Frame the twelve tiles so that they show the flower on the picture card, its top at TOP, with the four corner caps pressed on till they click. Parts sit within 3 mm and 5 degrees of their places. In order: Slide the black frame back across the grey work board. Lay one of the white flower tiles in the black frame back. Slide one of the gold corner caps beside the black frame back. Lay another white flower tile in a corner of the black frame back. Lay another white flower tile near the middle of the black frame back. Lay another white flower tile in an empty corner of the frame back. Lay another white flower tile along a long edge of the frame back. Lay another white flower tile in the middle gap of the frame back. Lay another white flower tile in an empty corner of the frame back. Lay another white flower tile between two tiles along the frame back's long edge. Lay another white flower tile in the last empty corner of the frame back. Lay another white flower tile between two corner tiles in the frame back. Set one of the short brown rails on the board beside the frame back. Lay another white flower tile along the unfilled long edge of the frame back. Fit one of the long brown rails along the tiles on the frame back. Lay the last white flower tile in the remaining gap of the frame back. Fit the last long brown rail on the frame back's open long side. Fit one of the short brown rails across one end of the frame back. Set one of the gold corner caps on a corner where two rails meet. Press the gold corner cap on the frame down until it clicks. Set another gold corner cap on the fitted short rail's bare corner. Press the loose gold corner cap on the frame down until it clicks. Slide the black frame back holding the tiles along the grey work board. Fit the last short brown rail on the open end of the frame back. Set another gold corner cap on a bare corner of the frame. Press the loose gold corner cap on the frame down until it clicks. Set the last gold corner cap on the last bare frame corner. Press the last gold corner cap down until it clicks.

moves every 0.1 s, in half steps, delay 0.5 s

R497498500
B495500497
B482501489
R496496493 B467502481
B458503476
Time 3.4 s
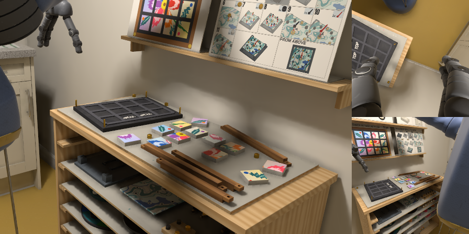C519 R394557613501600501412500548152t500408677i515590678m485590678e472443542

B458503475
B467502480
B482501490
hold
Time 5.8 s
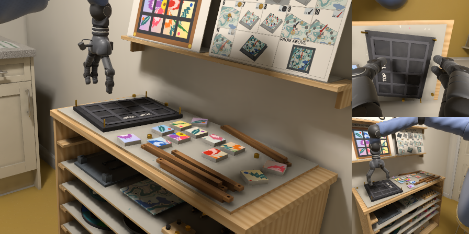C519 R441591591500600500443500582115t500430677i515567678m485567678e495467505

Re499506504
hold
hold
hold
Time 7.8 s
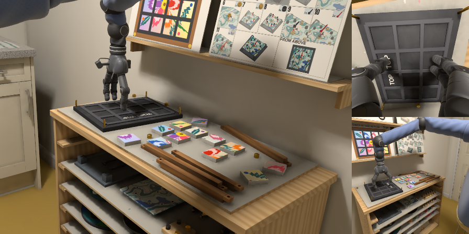C519 R452605590501600500451500587109t500433677i515565678m485565678e500476503

R477498484
R468498478t500499500
R454498470
R445498465t500498500
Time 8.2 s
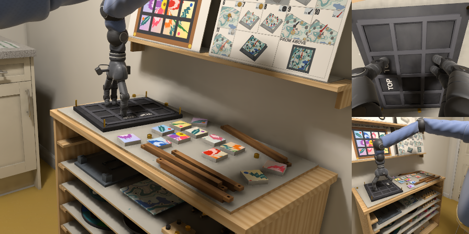C519 R452608590501600500451501587109t500433677i515565678m485565678e500477504

R444498461t500498500
R445498462e496502504
R445498465t500498500
R445498465t500498500
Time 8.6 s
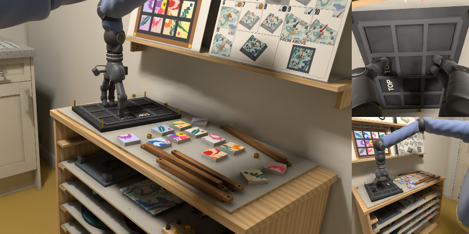C519 R449608587502600501451501587109t500434677i515566678m485565678e500477504

R451498467
R460498473
R473498482t500498499i500499499
hold
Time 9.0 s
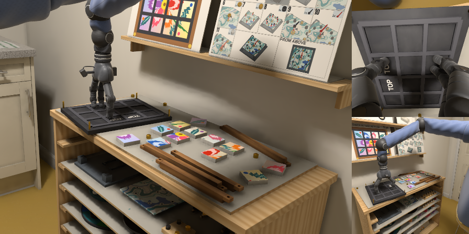C519 R439608580503600501451500587110t500433677i515566678m485565678e499476504

hold
hold
hold
Ri500499501
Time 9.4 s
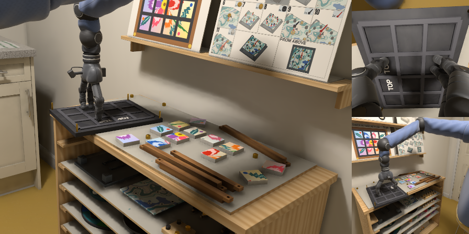C519 R431608575502600501451500587110t500433677i515566678m485565678e499477505

hold
Rt500501501
R497494500
R500488500
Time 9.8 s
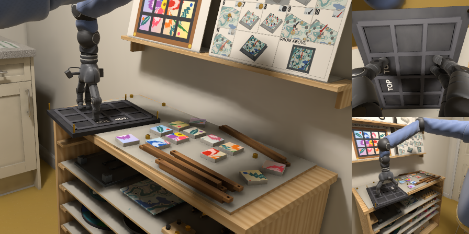C519 R430608574502600500451500587111t500432676i515566677m485565678e499477505

R507474493t500501500
R516460480t500503500i500498500m500498500e516474474
R535466454500498500500t500511500i500490500m500490500e534472452
R556482429500496500500t500512500i500489500m500489500e559488429
R570494415499494501500i500488500m500489500e570498415
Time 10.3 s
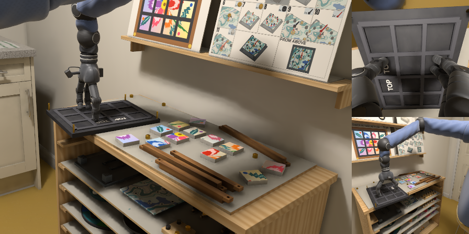C519 R430608574501600500451501587110t500432677i515565678m485565678e499477505

R577498410t500506500i500488500m500489500e568498408
R575500409497496500500t500504500i500488500m500488500e565502405
R572500409497494500500t500504500i500495500m500495500e561502401
R572500412500494500500t500507500i500495500m500495500e555500395
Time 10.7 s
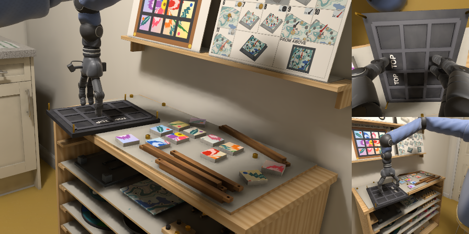C519 R436601567502600501450500587099t500438677i515560678m485560678e507471494

R568502416500496500500t500501500i500498500m500498500e549506398
R555504431497496500500t500507499i500493499m500493499
R535508454t500505500i500499500m500498500
R519508477t500507499i500495499m500495499
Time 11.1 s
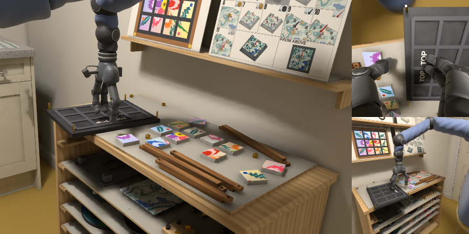C519 R453601547500600500447500585078t500447677i515546678m485547678e522471472

R505502491t500502500i500502500m500501500
R500498497
hold
hold
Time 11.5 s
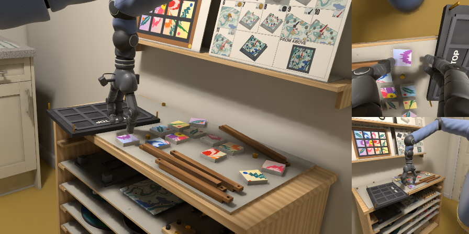C519 R467603530500600500444500583068t500452676i515542678m485542678e530472454

hold
hold
R497514500501500499500
R499530499503500497500
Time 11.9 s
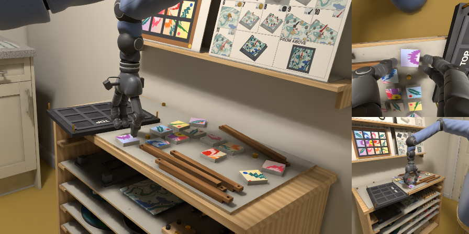C519 R469604528500600499444500583064t500456676i515542678m485542678e531473453

R500530500503500497500
R497524500e503512503
R497516500t500504500i500497500m500497500e500510506
R497508500t500500501i500500501m500500501
Rt500504500i500497500m500497500
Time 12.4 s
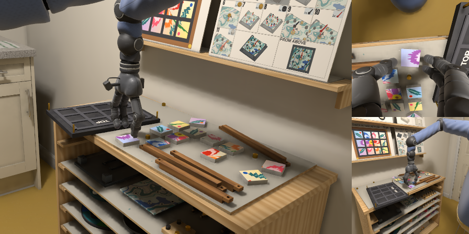C519 R470606528501600500444500583064t500456676i515543678m485542678e531475454

R499500499t500499500i500499500m500500501
Rt500504500i500496500m500496500
Rt500505500i500495500m500495500
Ri500495500m500494500
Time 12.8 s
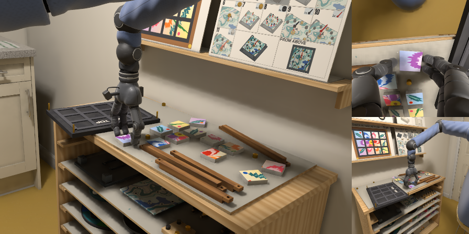C519 R470611528502600501444500583062t500457676i515542678m485542678e531477455

Rt500501500i500499500m500495500
Rt500504499i500497499m500497499
Rt500509498i500494499m500494498
Rt500514497i500491498m500491498
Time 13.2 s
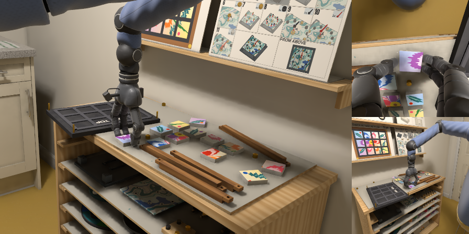C519 R470612528502600501444500583058t500459677i515540678m485540679e531477455

Rt500513497m500491498
Rt500513497i500491498m500490498
hold
hold
R496470504500496500500
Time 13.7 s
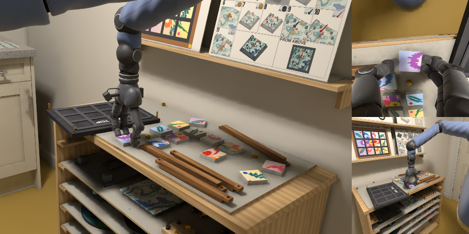C519 R470612528502600501444500583054t500461677i515537678m485537678e531477455

R496448513500490500500
R494452536500476500500
R490472560499460501500e477478542
R490486581497448500500e469482562
R490492589499444501500e465492569
R490494589500440503500e465494566
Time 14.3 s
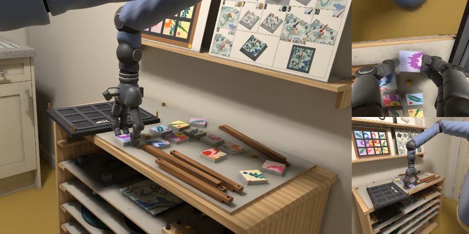C519 R470608529501600501442500581053t500462676i515537678m485537678e531474454

R490494589500438503500e461492568
R488496588501440501500e458494568
R488494591501440501500e457494566
R488494594503438503500e452494568
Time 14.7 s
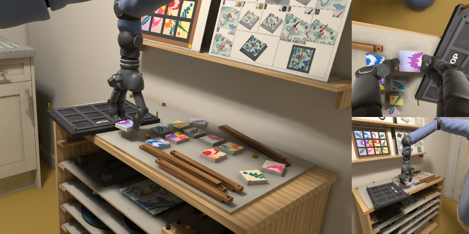C519 R468603543500600500419501559053t500462676i515537678m485537678e524470467

R488496591503440503500
R490494587503442503500
R488494585503442503500
R491496574501450501500
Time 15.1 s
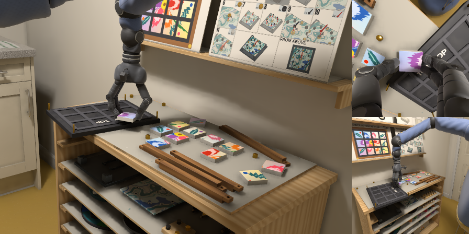C519 R466602563499600498401499515053t500462676i515537678m485537678e514467483

R493496560501460501500e455500548
R494496541504472501500e468498531
R495496526503482500500e479498519
R497496511501490499500e490506513
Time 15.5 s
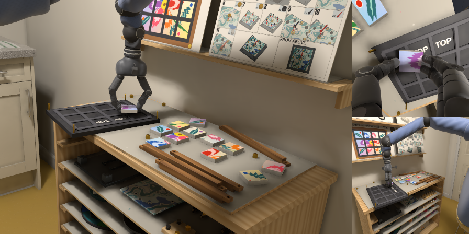C519 R464602584496600497405496470053t500462676i515537678m485537678e502466497

R495496506e496508507
Re499508504
hold
R499496499501500501500
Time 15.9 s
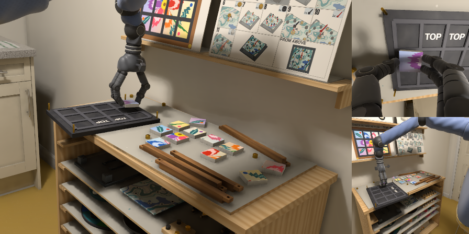C519 R463602596496600497417495445053t500462676i515537678m485537678e495465504

hold
R497498500500500500500
hold
hold
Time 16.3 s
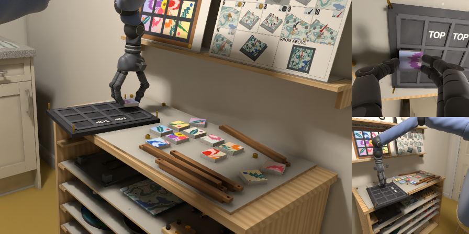C519 R463601597496600497418495442053t500462676i515537678m485537678e494465505

R499496499
hold
hold
hold
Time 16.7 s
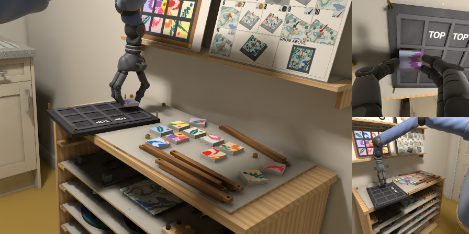C519 R463602597496600497419495442053t500462676i515537678m485537678e494465505

R499498499
hold
hold
hold
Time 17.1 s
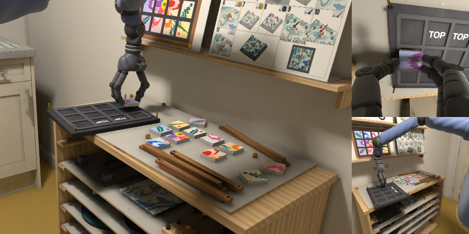C519 R463601597496600497419495442053t500462676i515537678m485537678e495465504

R496506502497500500500
R496516502494500500500
R496520502
R497518500
R499512499
R499506499t500509498i500493499m500493499
R499500499t500503500i500498500m500497500
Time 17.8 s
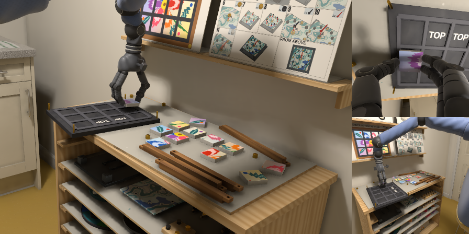C519 R463603597496600496419494442053t500462676i515537678m485537678e493467506

Rt500499500i500501500m500501500
Rt500498500i500502500m500502500
Rt500496500i500503500m500503500
Rt500497500
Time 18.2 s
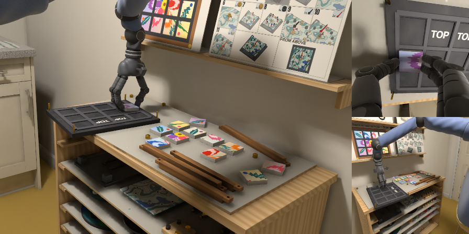C519 R463607597496600495419493442053t500462676i515537678m485537678e493469507

Rt500497500
hold
Rt500498500
hold
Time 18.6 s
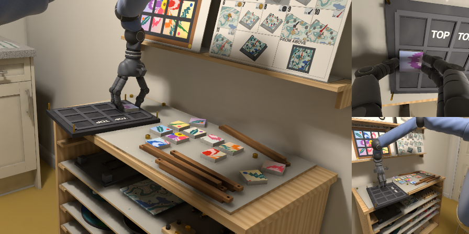C519 R463607597496600495419494442057t500460676i515540678m485540678e493469507

hold
R495476506501508499500
R492460514503518497500t500503501i500496500m500495500
R482466525507532496500t500511501i500488500m500487500e493496504
R473486535510548493500t500512500
R467498543514558491500t500513500i500488500m500487500
R466502548515562492500t500513500i500488500m500493500
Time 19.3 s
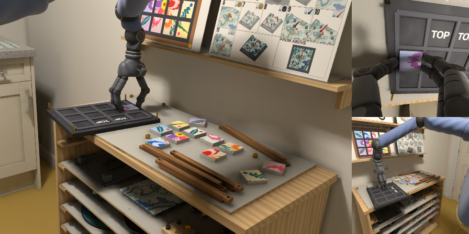C519 R463607597496600495418494443061t500457676i515541678m485541678e493469507

R467500546517562494500t500506500i500495500m500494500e488530522
R465500546518562495500t500506500i500495500m500495500e485526522
R465500546521562498500t500503499m500497499
R466500545521562501500t500507498i500495499m500495499
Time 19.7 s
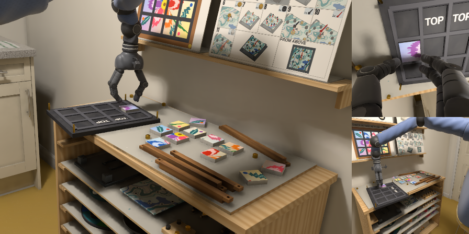C519 R459601604499600502405500469041t500467677i515531678m485530678e492470509

R466502545520562502500t500502499i500499499m500498499
R465502546523562502500t500499500i500499500m500499500e478534526
R465502546526562505500e479534525
R469498548526560508500t500498501e481536523
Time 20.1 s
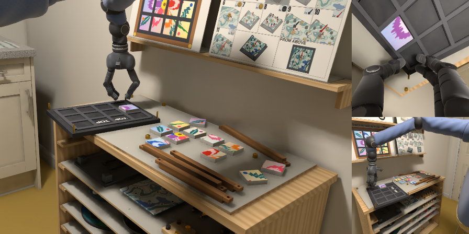C519 R452602615507599514402505517024t500476677i515523678m485523678e489475513

R487500557523554508500e478538523
R510500568521544506500e478538523
R543502579516528504500e481538520
R570500580507510501500e482528516
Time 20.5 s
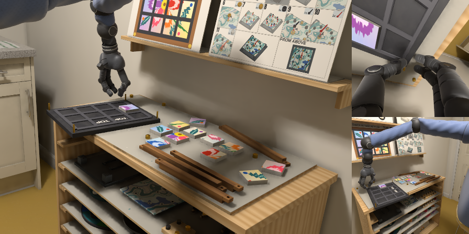C519 R445603626514596525421496561019t500479676i515521678m485520678e485483518

R565500562503502500500e483524515
R548500543e486520512
R526500522e490512507
R509496508e496512504
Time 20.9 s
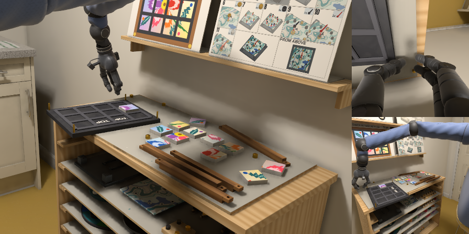C519 R445603640520592534450480584020t500478677i515521678m485520678e480490523

R499496501e497510503
Re496508504
hold
hold
